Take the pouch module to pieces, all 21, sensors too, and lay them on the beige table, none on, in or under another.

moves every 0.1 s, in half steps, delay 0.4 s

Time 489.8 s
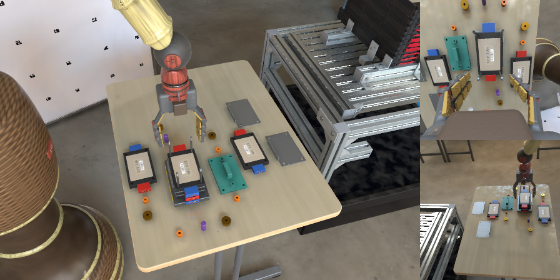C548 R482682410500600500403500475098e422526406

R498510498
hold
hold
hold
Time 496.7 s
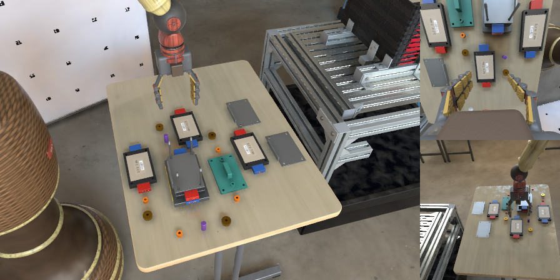C548 R478677446501600501404501472091e417523425

R494502388498502500500
R493502394498502500500
R492502404
R494502422498502500500
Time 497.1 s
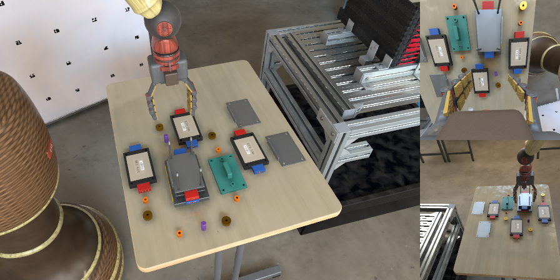C548 R476669422500600501404501473091e412516410

R494502442
R496500466
R497500486
hold
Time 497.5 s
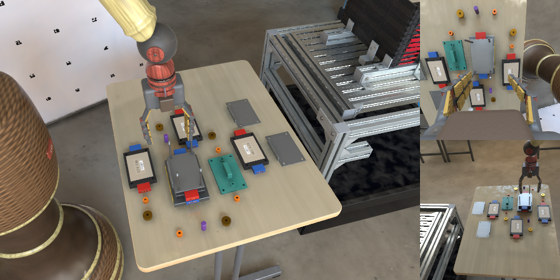C548 R474670400500600501403501474091e412515400

R498498500
hold
hold
R498514500498500500460
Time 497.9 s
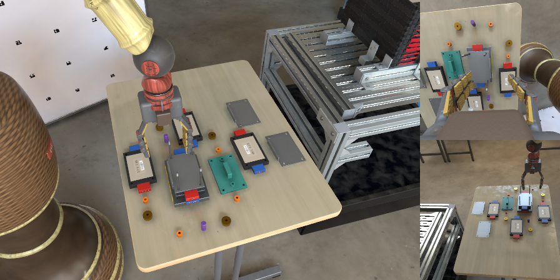C548 R474670394500600501403500475091e412516398

R498534500498500500460
R498558500500500500460
R500570498
R498570498500500498460
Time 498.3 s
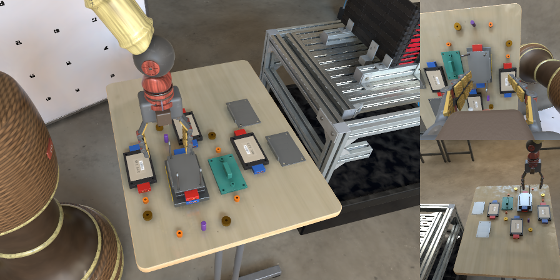C548 R474670394500600500403500475091e413516398

R498558500500500498460
R496540500500500498460
R496526500500500498460
R498510500500500498465
